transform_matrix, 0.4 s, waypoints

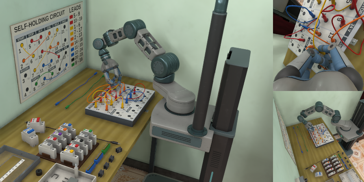R 486 -179 42, -56 24 -79, 73 -31 -61, 0, tips 0 28 121, 10 0 156, 0 42 158, -11 0 156. Base. Camera -162 1314 870, 29 -83 -47, -93 -36 6
matrix: 0.390 0.727 -0.565 0.486 0.921 -0.307 0.239 -0.179 0.000 -0.613 -0.790 0.042; gripper: 0.000; thumb: 0.000 0.028 0.121; index: 0.010 0.000 0.156; middle: 0.000 0.042 0.158; ring: -0.011 0.000 0.156
base: 0.000 0.000 0.000

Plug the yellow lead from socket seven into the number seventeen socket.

matrix: 0.382 0.691 -0.613 0.497 0.924 -0.291 0.247 -0.185 -0.008 -0.661 -0.750 0.044; index: -0.005 0.000 0.148; middle: 0.000 0.041 0.157; ring: 0.004 0.000 0.149
